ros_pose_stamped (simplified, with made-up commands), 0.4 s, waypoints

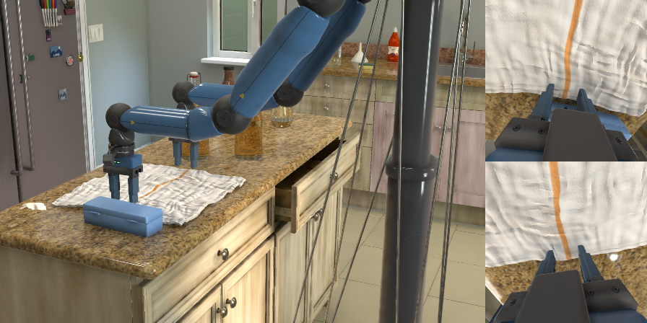R 590 -156 955, 0 0 -100, 100 -6 0, 46. L 609 195 954, 0 0 -100, -100 6 0, 46. Base. Camera -286 1694 1579, 33 -90 -29, -94 -35 0
right_pose: {position: {x: 0.5904, y: -0.1561, z: 0.9545}, orientation: {x: 0.726, y: 0.687, z: -0.001, w: 0.001}}
right_gripper: {position: 0.0458}
left_pose: {position: {x: 0.6093, y: 0.1955, z: 0.9537}, orientation: {x: 0.686, y: -0.727, z: -0.002, w: 0.001}}
left_gripper: {position: 0.0465}
base: {forward: 0.0000, left: 0.0000, turn_left: 0.000}

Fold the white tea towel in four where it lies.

right_pose: {position: {x: 0.5891, y: -0.1523, z: 0.9254}, orientation: {x: 0.726, y: 0.688, z: 0.001, w: 0.001}}
left_pose: {position: {x: 0.6070, y: 0.1938, z: 0.9245}, orientation: {x: 0.687, y: -0.726, z: -0.001, w: 0.001}}
left_gripper: {position: 0.0469}
base: {forward: -0.0001, left: 0.0000, turn_left: 0.000}
